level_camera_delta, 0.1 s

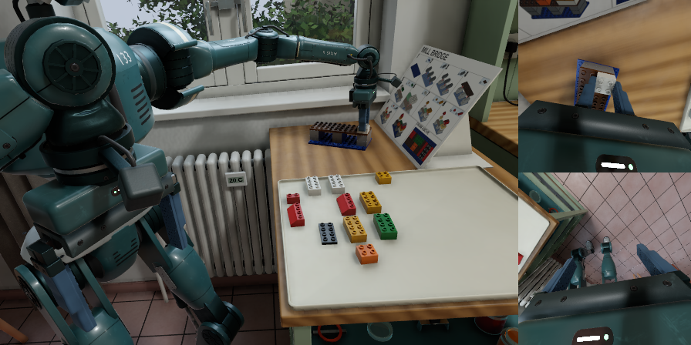R -149 239 253, 0 100 0, -53 0 -85, 110. L 297 391 995, 1 100 -1, -47 0 -88, 30. Base. Camera 1315, -4 47 88, 100 9 0

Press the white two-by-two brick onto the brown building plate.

R501500500 L500500500500501501515 B500500500
